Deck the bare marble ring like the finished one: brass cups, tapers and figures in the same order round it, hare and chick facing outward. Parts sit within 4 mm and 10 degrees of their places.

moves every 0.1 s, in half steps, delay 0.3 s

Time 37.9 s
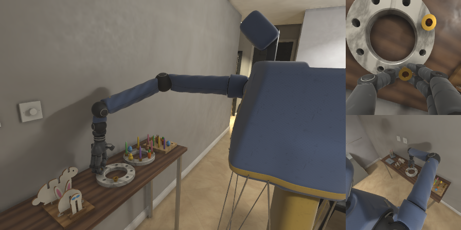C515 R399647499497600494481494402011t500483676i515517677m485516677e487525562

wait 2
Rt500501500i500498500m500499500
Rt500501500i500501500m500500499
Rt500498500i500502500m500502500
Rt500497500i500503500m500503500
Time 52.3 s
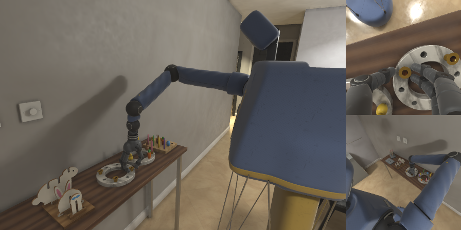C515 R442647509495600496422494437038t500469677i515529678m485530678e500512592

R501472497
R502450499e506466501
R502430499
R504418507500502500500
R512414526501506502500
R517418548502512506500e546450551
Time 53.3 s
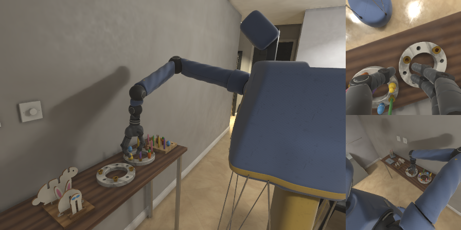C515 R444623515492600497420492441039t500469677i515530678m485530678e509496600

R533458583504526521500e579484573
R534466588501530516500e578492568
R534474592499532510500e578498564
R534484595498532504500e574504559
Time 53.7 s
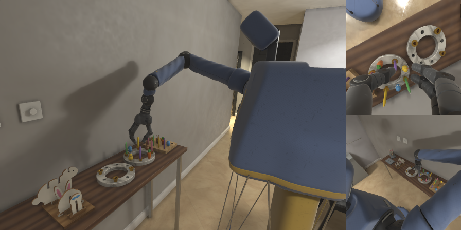C515 R451611534477597501413479455039t500469677i515530678m485530678e525488617

R532492593497536502500e571510554
R532500593496536501500e569516551
R534508595497534499500e567522547
R534510595497532499500e567524544
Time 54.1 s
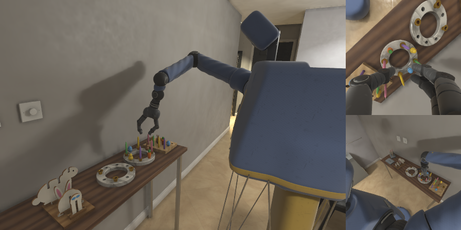C515 R458605555469595507407471477039t500469677i515530678m485530678e543487631

R534514592496530498500e569526543
R532516593494528494500e565526537
R532520593492524488500e560524533
R531520595492522484500e552524528
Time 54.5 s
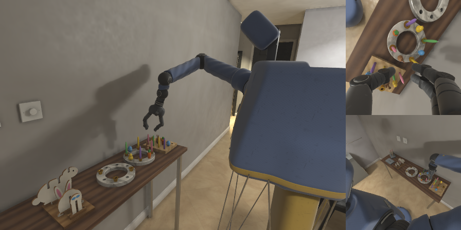C515 R465607577471595511405471503039t500469677i515530678m485530678e559490642

R531522595491520482500e547524524
R530522593489518483500e542526520
R528522590489518483500e531522515
R526524581491518482500e515518509
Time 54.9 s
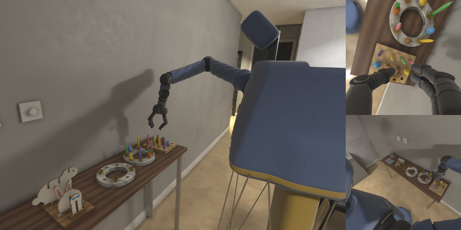C515 R472612599481598510405479523039t500469677i515530678m485530678e572495649

R522522562492518484500
R512522537495514489500
R507524514
R503516501503502501500
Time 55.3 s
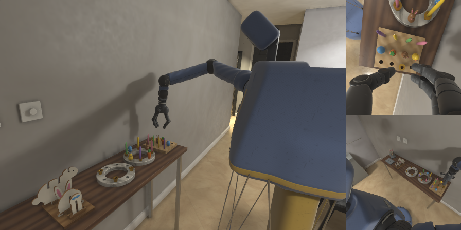C515 R479618619495600502408495538039t500469677i515530678m485530678e580499653

hold
R502498496
hold
hold
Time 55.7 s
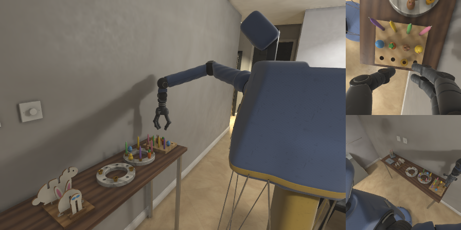C515 R481623625500600500410500544039t500469677i515530678m485530678e579502653

R500516500t500502500i500499500m500498500
R500538500t500505499i500497499m500496499
R501558497t500501500i500499500m500498500e486528500
R501570497500500500500t500504499i500497499m500497499e483534499
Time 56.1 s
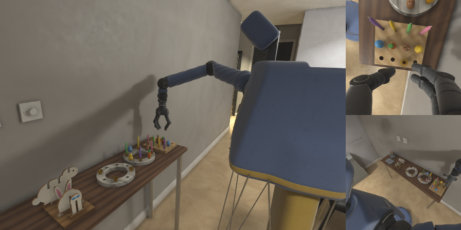C515 R481624625500600500410499544039t500469677i515530678m485530678e579502653

R502570499t500501500i500500501m500499500e483538499
R501558497t500504499i500498500m500497499e484532498
R501540497t500499501i500500501m500501501e490526499
R502526496e496518501
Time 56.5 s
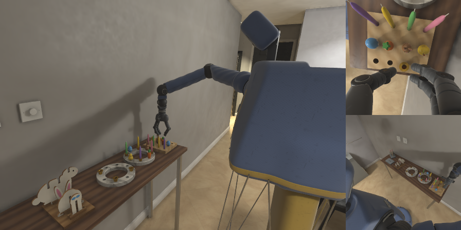C515 R481638625501600500410501544032t500472676i515527677m485527678e576508653

R502512496
Rt500499500
R502496499
hold
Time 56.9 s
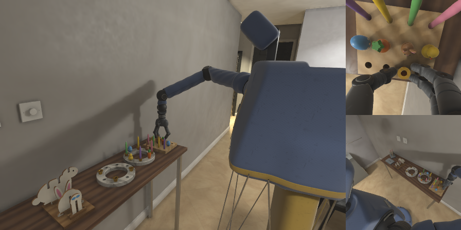C515 R480647625500600500410500544032t500472677i515527678m485527678e573513653

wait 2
Rt500505500i500494500m500494500
hold
Rt500505500i500494500m500494500
Rt500505500i500494500m500494500
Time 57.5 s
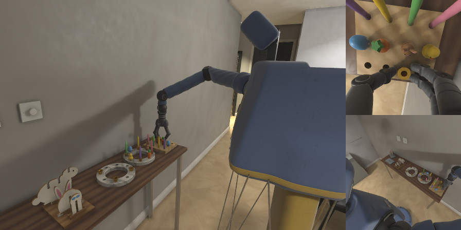C515 R481647625500600500410500544033t500472677i515527678m485527679e574513653

Rt500505500i500494500m500494500
Rt500500499i500494500m500493500
Rt500499500i500494499m500500499
Rt500498500i500494499
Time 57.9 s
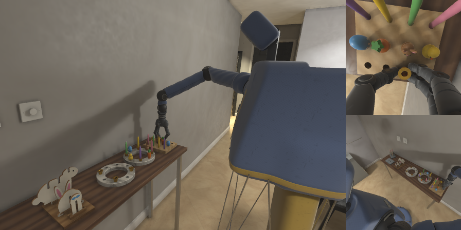C515 R481647625500600500410500544020t500478677i515520679m485520679e574513653

Ri500494499
Ri500495500
Ri500495500
Ri500495500
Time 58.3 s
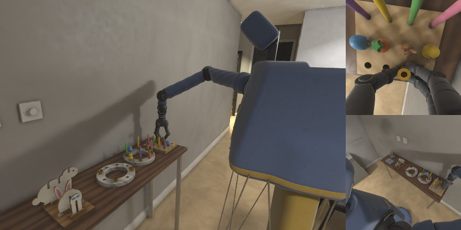C515 R481647625500600500410500544016t500477677i515514678m485518678e574513653

Rt500503499i500499499m500498500
Rt500505498i500498498m500497499
R501492497
R501480497t500504499i500497499m500497499
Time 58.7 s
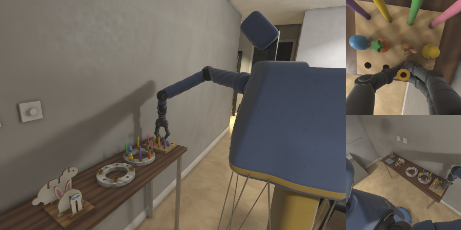C515 R480647625500600500410500544015t500477677i515510679m485519678e574513653

R501464497m500498500
R501448497t500502500
R499434491e506470498
R493422483
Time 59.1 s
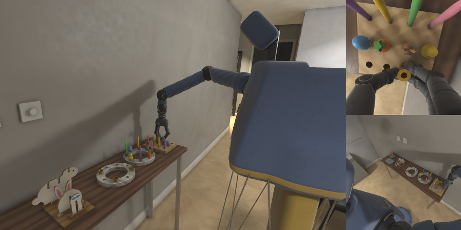C515 R481645625500600500410500544011t500480676i515510678m485517677e574512653

R482416469502496503500i500497499m500498499
R469422449507492510500t500503499
R462432431510492515500e480470487
R458440425513490520500e476470485
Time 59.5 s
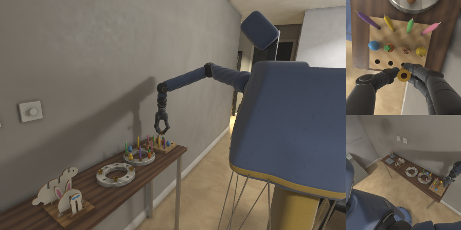C515 R479630623499600500410499544011t500480676i515510678m485517678e576506653

R456450421514488525500i500497499e476476485
R454456418512488526500t500502500i500498500
R452464416510486522500
R450472416505486516500i500498499e450490475
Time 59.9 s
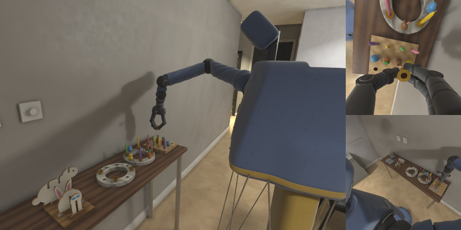C515 R470616608486599508408484536010t500480676i515509678m485516677e573498650

R446478414503486508500m500499500e439486468
R445482412501486504500e433490463
R446488411499486503500e430496459
R447494412498486501500e428502456
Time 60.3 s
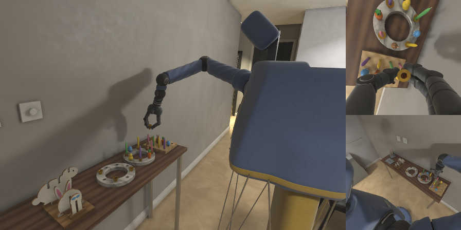C515 R457608588470595512408468524010t500480676i515509678m485516677e560493643

R447500412500486500500e431502457
R446504414501486502500e431504452
R445508412499486498500e428510449
R446514414497486492500e428512444
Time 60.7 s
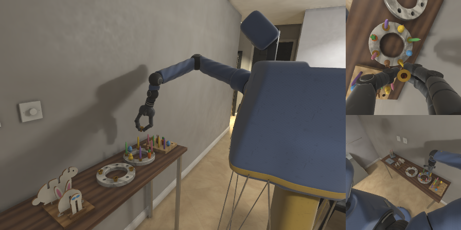C515 R446608571469595509407468515010t500480676i515509678m485517678e547491635

R447520415497486485500t500503499i500497499m500497499e419516431
R445526416496486476500e408524414
R445534419496488472500e406528404
R447540420497490473500e409534397
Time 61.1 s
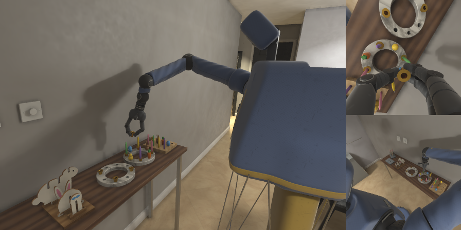C515 R433611552473596505404472505010t500480676i515509678m485517678e530492622

R452548426497492478500e419538398
R459558434499492484500
R470564450501494490500
R484570472499496496500
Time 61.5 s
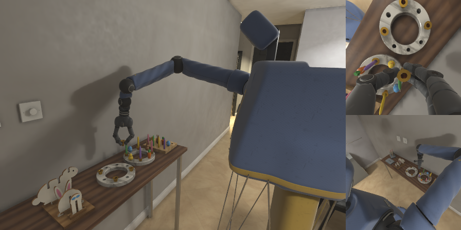C515 R421620534493600501400493497010t500480676i515509678m485516678e509497601

R495564489t500504499i500497499
R501548497e491536494
R502528496m500497499e494520494
Ri500496499
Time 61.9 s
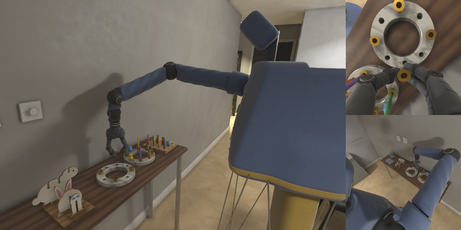C515 R416635525501600500400501493010t500480676i515509678m485516678e498508585

R502500496501500502500t500503499i500497499
Rt500502499m500498499
R502498499
hold
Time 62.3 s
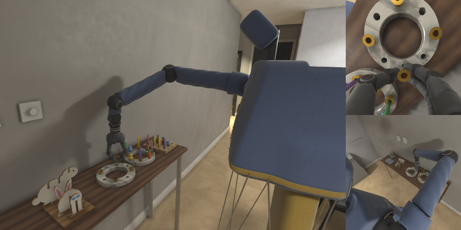C515 R416641525500600500400500493009t500480676i515509678m485516678e496512584

Ri500498499m500498500
R502498499
hold
hold
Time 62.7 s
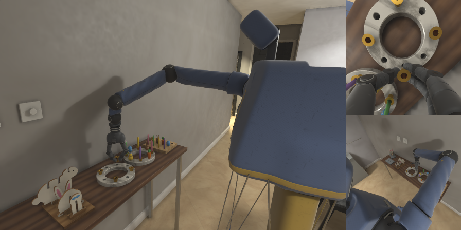C515 R416641525500600500400500493010t500480676i515509678m485516677e496512584

hold
R502504492501500509500
R501512487503500515500
R502516492502500511500
R501514497
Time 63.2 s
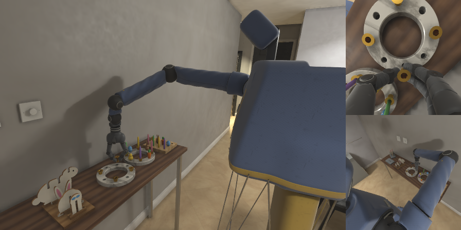C515 R416641525500600500400500493010t500480676i515509678m485516678e497512585

R499512498
R501510497
hold
hold
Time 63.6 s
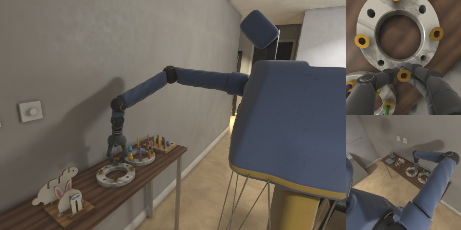C515 R415645524493600501401493493010t500480676i515509678m485516678e497514587

hold
R501498497
hold
R502500499
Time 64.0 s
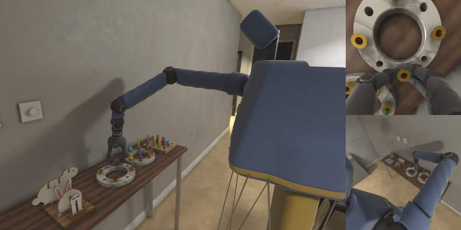C515 R415646524493600501401493493010t500480676i515509678m485516678e497515587

R502502499
hold
hold
hold
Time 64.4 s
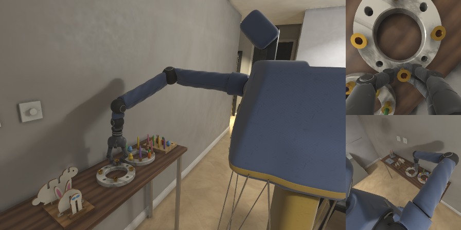C515 R415647524493600501401493493010t500480676i515509678m485516678e497516587

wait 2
R502498496
hold
R501496497
R501496497
hold
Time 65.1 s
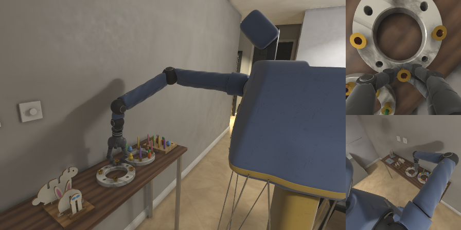C515 R415647524493600501401493493010t500480676i515509678m485516678e497516586

Rt500502500m500498499
Rt500501500i500499500m500499500
Rt500499500i500501500m500501500
Rt500498500i500502500m500503500
Rt500496500i500504500m500504500
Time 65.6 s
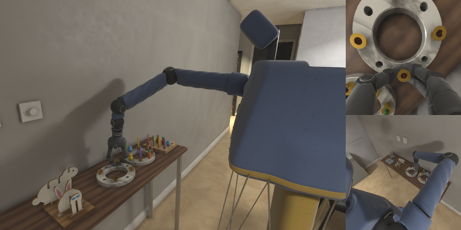C515 R415647524493600501401493493010t500480676i515509678m485516678e497516586

Rt500495500i500505500m500505500
Rt500489500i500518500m500511500
Rt500488500
Rt500489500
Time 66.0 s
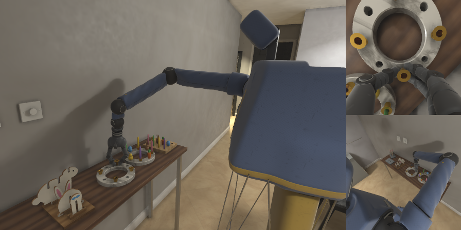C515 R415647524493600501401493493014t500478677i515511678m485518678e497516586

Rt500492500
R501496497
R501480497
R501460497t500503500e504478502
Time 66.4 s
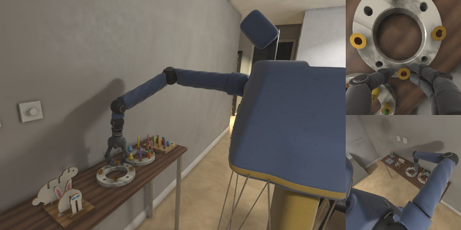C515 R415647524493600501401493493039t500466676i515527678m485528678e497516586

R502438499t500507500e507460503
R506420501t500507500e510456508
R513414520501502504500e524450530
R525418541502502511500t500502500
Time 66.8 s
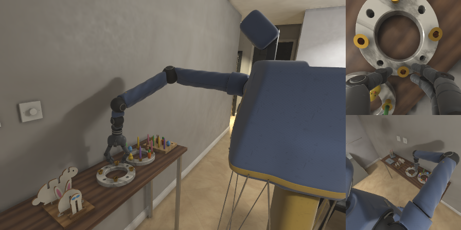C515 R415643523493600501401493493044t500462676i515529678m485529678e498513587

R534426564503504515500
R539436575503504519500
R543446580503504519500e575468585
R544450581503504515500e574470576
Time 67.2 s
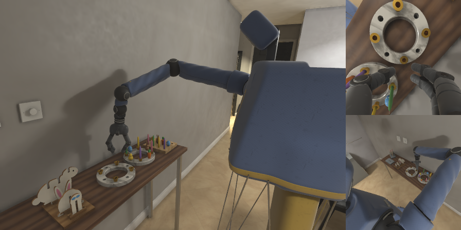C515 R419623530486599502401486494037t500469676i515529678m485529678e508498599

R545456583504506509500e572478570
R546464585504506507500e570484564
R545480587505508504500e566492557
R545494590506510501500e561500553
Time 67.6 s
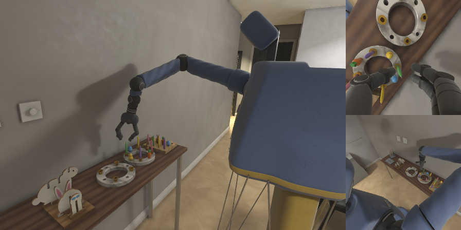C515 R427613547474596505403474497037t500469676i515529678m485529678e521493614

R546504592504508499500e559508550
R547512591506508498500e562512550
R547516591506506498500e557516544
R546518589505506497500e555516540
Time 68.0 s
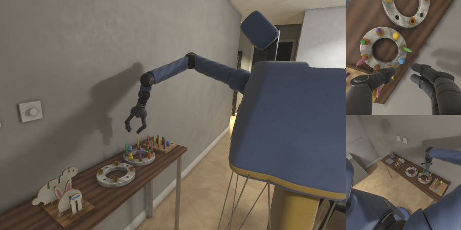C515 R437608567471595509405470502037t500469676i515529678m485529678e537490627

R545520590506506498500e553518537
R544522586509504499500e556520538
R537522571507504500500e546520530
R527522552506504501500e534520523
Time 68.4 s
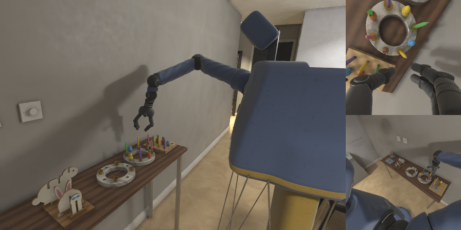C515 R447612588472595514404471506037t500469676i515529678m485529678e550492638

R516524528e516520513
R507524507503502501500e501518504
R501512497
hold
